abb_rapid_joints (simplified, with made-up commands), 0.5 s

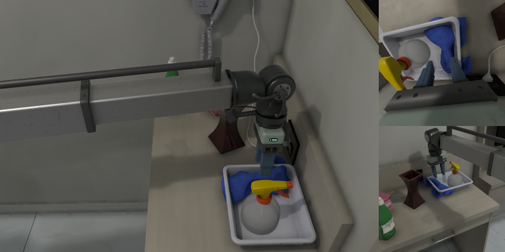R joints 53 90 175 259 -8 -92 9, 590 -757 790, -12 -7 -99, 87 47 -14, 40. Camera -28 -860 1444, 67 33 -66, 45 -89 1
MoveAbsJ [52.6,90.4,174.6,259.2,-7.9,-91.6,9.1], v10, fine, tool0;
g_MoveTo 40.2;

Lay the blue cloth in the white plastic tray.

MoveAbsJ [52.8,86.9,180.1,263.2,-7.9,-88.1,9.4], v150, fine, tool0;
g_MoveTo 40.1;
